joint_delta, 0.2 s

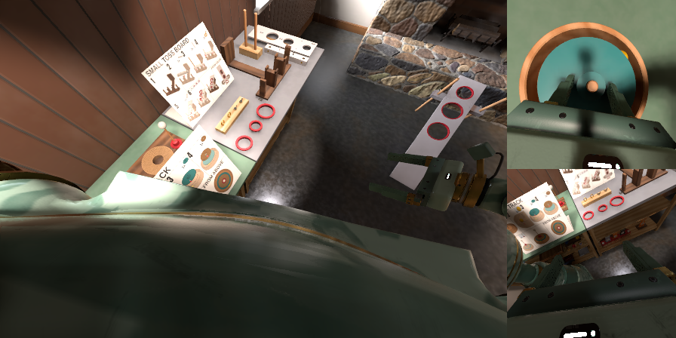R joints -29 52 21 126 118 -71 150, 318 -280 334, 36 73 -58, 87 -49 -7, 110. L joints -45 60 -81 83 -14 -69 67, -295 517 77, -13 50 -86, 97 26 0, 62. Torso joints 523. Base. Camera 78 13 737, 39 9 -92, 22 -97 0

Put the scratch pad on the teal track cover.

R501500499499500500500500 L480530505547505475510500 B500500500
